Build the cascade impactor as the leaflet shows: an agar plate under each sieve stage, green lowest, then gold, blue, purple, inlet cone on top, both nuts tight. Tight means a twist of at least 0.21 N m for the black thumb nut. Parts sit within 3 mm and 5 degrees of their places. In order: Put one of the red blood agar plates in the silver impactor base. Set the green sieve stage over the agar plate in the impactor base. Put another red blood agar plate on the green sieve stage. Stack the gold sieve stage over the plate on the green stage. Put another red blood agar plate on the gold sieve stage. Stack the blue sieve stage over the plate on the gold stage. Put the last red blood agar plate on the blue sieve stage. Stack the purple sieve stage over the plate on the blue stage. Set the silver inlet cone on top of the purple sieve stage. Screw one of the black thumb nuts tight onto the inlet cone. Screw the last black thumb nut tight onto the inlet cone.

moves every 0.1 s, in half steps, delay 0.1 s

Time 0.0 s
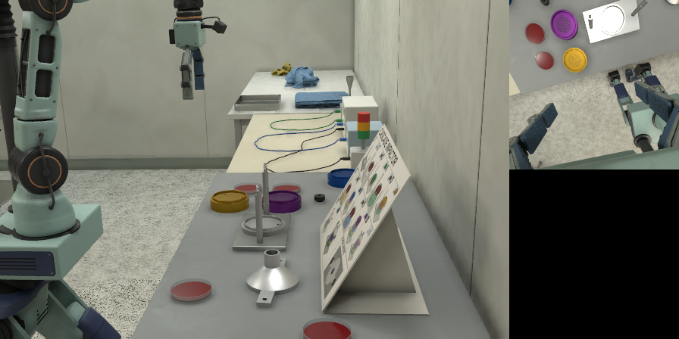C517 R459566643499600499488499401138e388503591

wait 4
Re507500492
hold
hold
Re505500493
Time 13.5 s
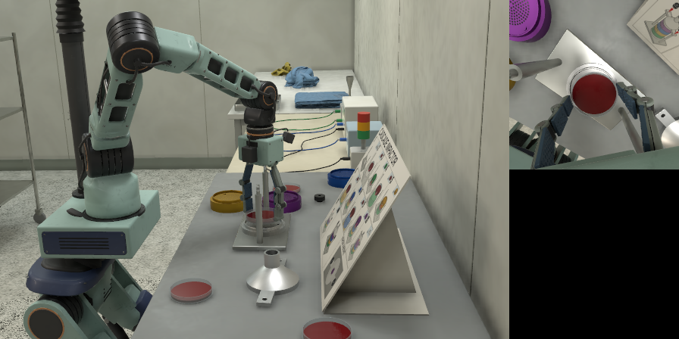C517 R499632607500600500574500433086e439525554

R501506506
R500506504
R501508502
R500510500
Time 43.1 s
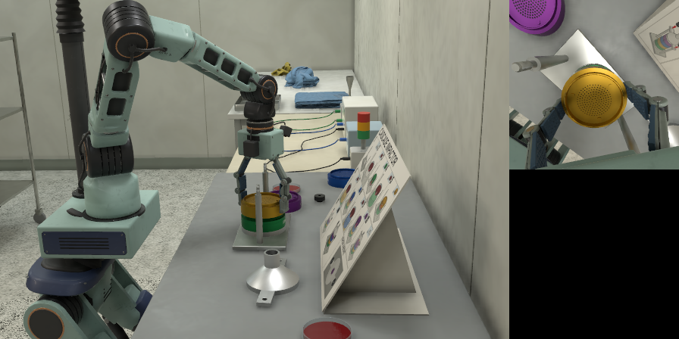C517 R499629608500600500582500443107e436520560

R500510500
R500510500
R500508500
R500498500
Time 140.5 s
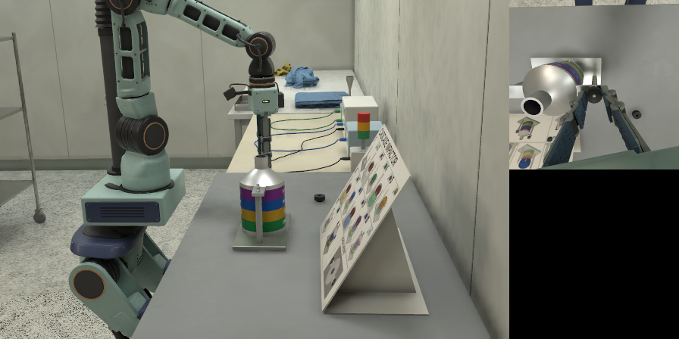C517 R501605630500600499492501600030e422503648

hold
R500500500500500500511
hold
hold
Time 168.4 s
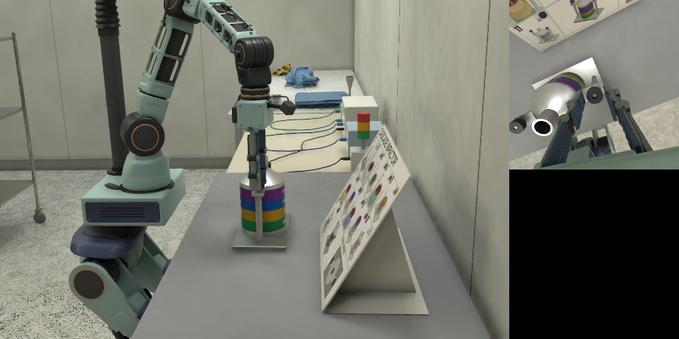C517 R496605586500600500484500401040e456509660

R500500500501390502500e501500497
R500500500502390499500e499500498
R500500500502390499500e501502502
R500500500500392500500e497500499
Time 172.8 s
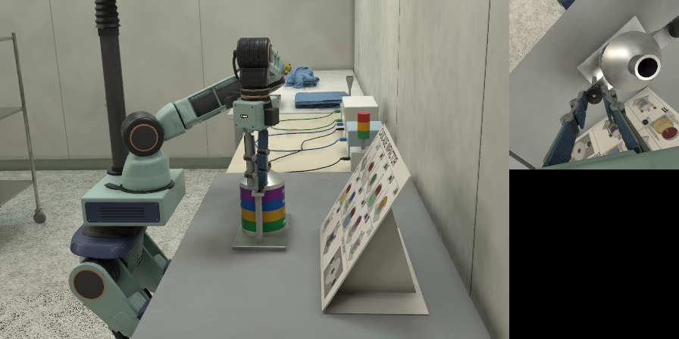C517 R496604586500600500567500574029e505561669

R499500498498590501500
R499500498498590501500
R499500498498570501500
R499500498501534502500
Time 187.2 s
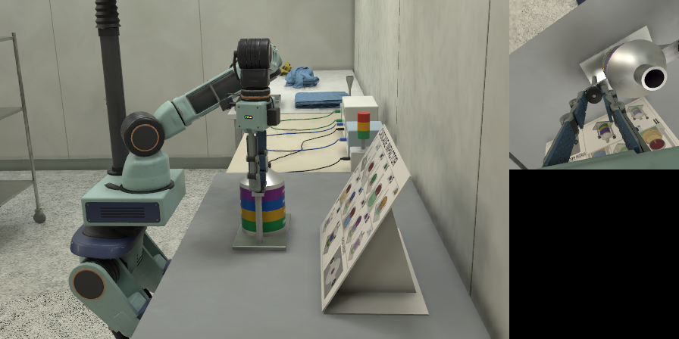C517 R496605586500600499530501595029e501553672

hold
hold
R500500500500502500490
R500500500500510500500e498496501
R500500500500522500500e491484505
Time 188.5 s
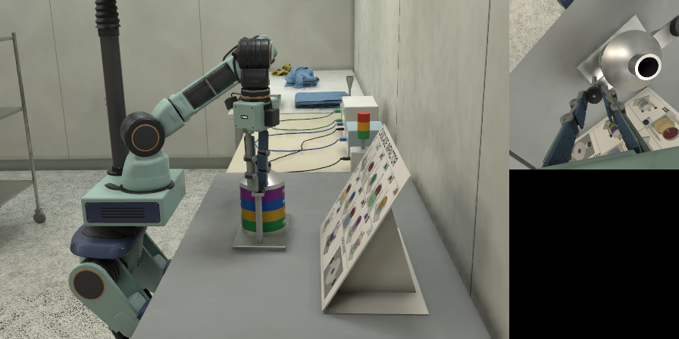C517 R496605586499600500554500584029e497546673

R500498500500516500500
R500498500500524500500
R500500500500528500500
R500500500498526501500e497496504
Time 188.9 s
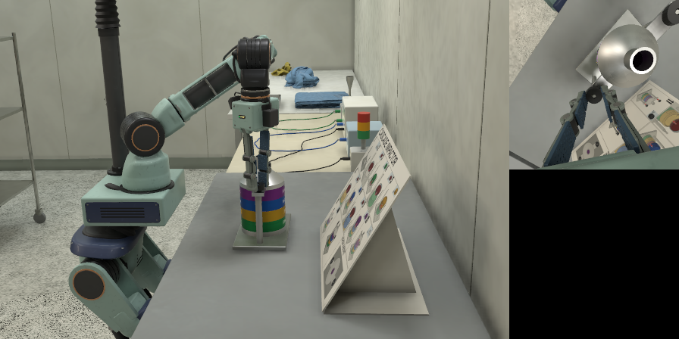C517 R496605586500600500567500574029e497547673

R500500500498526501500e489484505
R500500500500526500500
hold
R500500500500494500500
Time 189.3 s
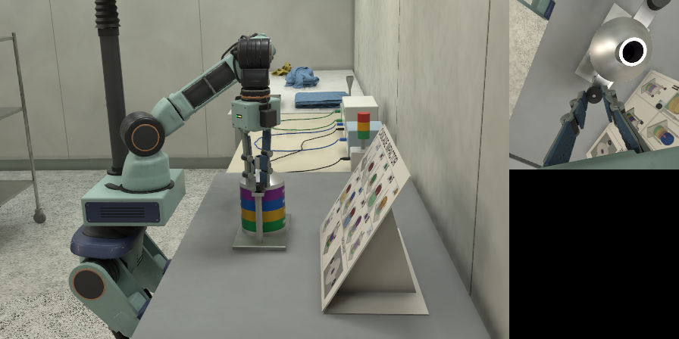C517 R496605586500600500578501563029e496545674

hold
hold
hold
hold
R500500500500518500500
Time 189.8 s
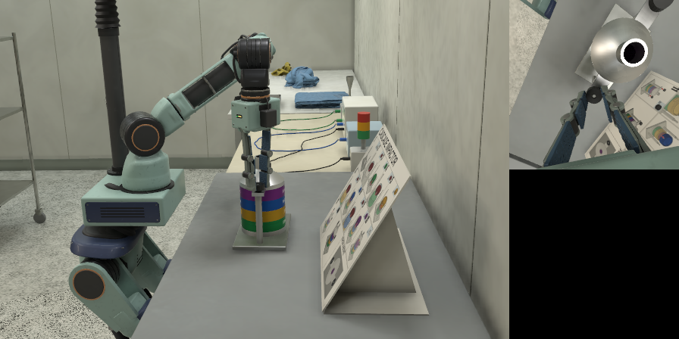C517 R496605586500600500576500566028e496545674

R500500500500534500500
R500500500498528501500
hold
hold
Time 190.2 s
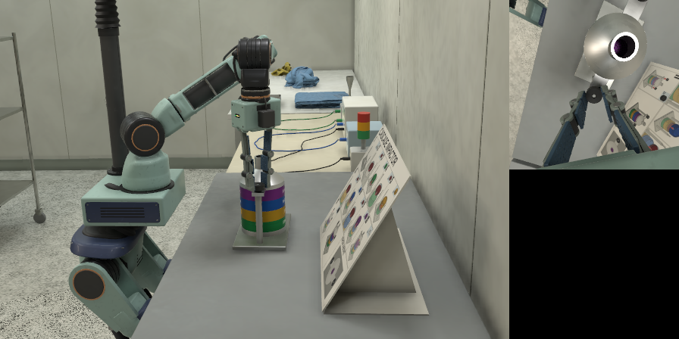C517 R496605586500600499585501553029e497547674

R500500500500502500531
hold
hold
hold
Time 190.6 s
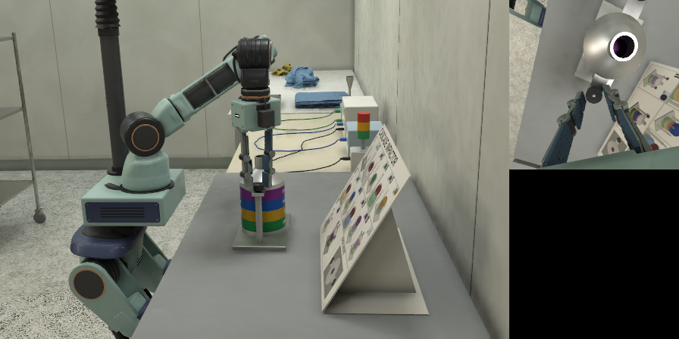C517 R496605586500600499585501552049e497547674

hold
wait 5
R500498500
R498488501
R496474500
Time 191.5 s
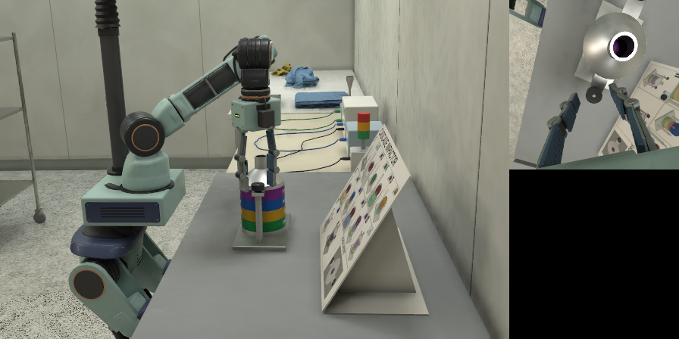C517 R496605586500600499585501552060e497546674

R488460502502496499500
R479446502502490499500e474460498
R466440504500482500500e456440502
R458442506500476500500e451440505
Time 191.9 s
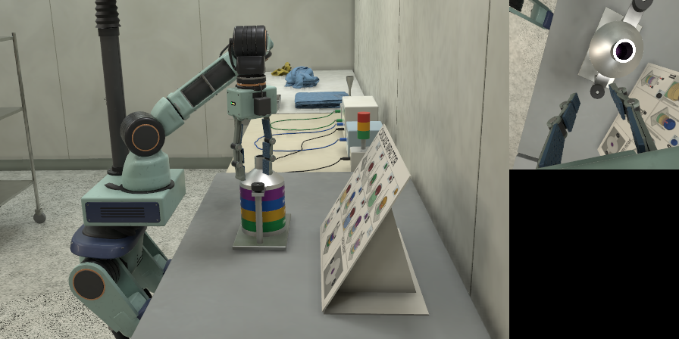C517 R493595586500600500582500557060e491538674

R456448507500476500500e448444504
R462458504501478502500e445444503
R463464503501480502500e454454501
R470470502500484500500e458462501
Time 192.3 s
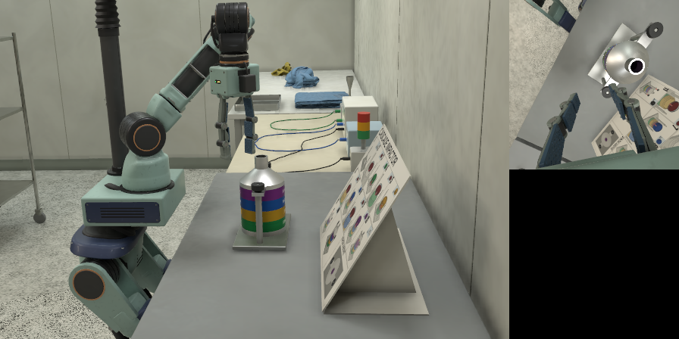C517 R484584588500600500571500570060e480526675

R479478504500490500500e462470501
R484484504e470478499
R492492502501498502500
hold
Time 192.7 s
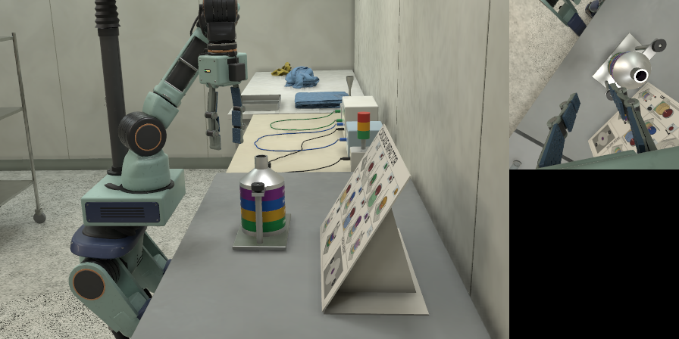C517 R479580588500600500567500575060e474522675

hold
hold
hold
hold
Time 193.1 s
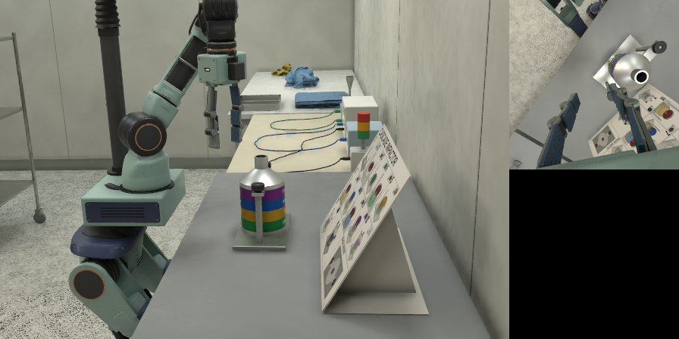C517 R479580588500600500566500575060e474521675

hold
hold
hold
hold
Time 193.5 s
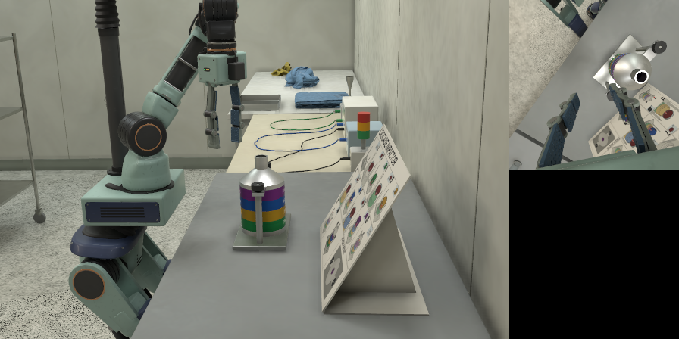C517 R479580588500600500566500575060e474521675

hold
hold
hold
hold
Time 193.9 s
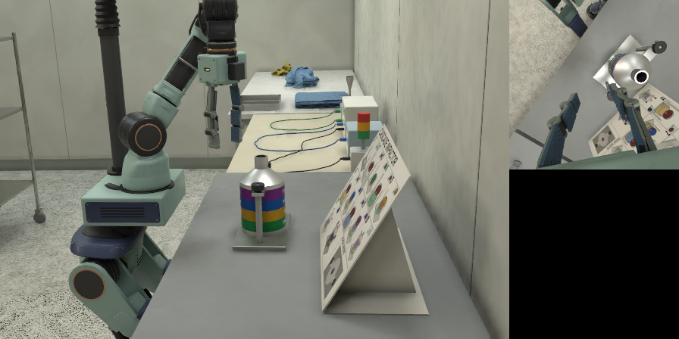C517 R479580588500600500566500575060e474521675

done
